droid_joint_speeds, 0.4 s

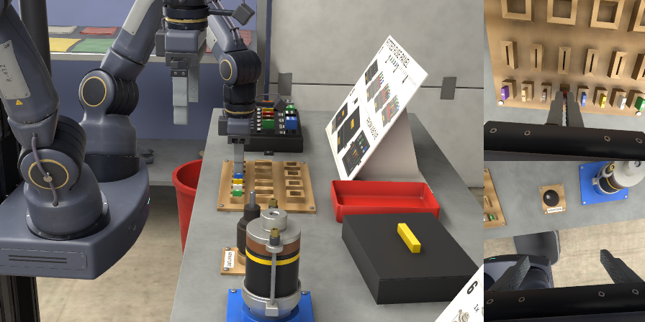R joints -8 -8 -6 88 -21 99 -1, 325 -329 291, 0 0 -100, 0 -100 0, 110. L joints -21 30 10 111 -28 53 52, 380 56 38, 0 0 -100, 5 -100 0, 5. Torso joints 452. Base. Camera 477 -1353 596, -6 93 -36, 100 7 2

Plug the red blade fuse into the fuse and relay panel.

[0.00, 0.00, 0.00, 0.00, 0.00, 0.00, 0.00, 0.00, 0.00, -0.07, 0.02, -0.04, 0.05, 0.11, -0.04, 1.00, 0.000, 0.000, 0.000, 0.000]
